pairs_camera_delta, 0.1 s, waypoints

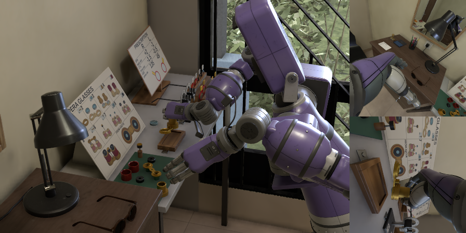R -3 0 2262, -4 12 99, -98 -22 -2, 13, tips 19 33 124, 25 66 126, 6 57 123, -10 43 56. L 30 107 1452, -28 27 92, 80 -46 38, 96, tips 15 12 123, 21 -106 124, 4 -106 125, -13 -107 122. Base. Camera 1169, -2 -88 -48

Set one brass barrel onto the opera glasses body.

R: position x=+3 y=+2 z=+1 rotation rx=+6.8 ry=-7.7 rz=-3.8 grip=-13 thumb thumb_x=+1 thumb_y=+18 thumb_z=-6 index index_x=-3 index_y=-14 index_z=-4 middle middle_x=+0 middle_y=-3 middle_z=-1 ring ring_x=+0 ring_y=-1 ring_z=+0 | L: position x=+1 y=+0 z=-1 | base forward=+0 left=+0 turn_left=+0.0
